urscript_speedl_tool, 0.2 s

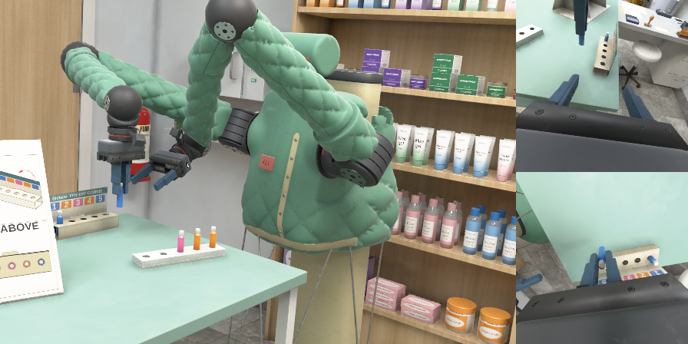R -308 353 1470, 1 100 -1, -61 -1 -80, 14. L -271 368 1631, -54 46 -71, -79 1 61, 80. Camera 467, 2 19 98, 100 -8 0

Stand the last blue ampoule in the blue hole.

speedl(in_tool([-0.227, -0.059, 0.069, 0.00, 0.00, 0.00]), a=5) # right
rq_move(232) # right
speedl(in_tool([0.000, 0.001, 0.000, 0.00, 0.00, 0.00]), a=5) # left
rq_move(69) # left
